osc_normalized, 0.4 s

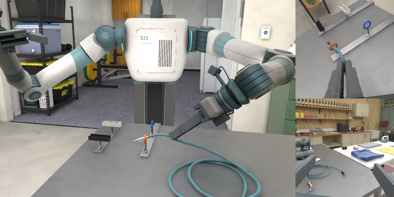R 582 -409 321, 69 72 -7, 70 -70 -14, 128. L 658 45 74, -32 -67 -67, -82 55 -16, 6. Camera 1343 -31 365, -97 -1 -26, -1 100 1

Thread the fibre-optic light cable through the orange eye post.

[0.000, -0.001, 0.000, 0.000, 0.000, 0.000, -1.00, -0.059, -0.182, -0.087, -0.003, -0.006, 0.225, 1.00]
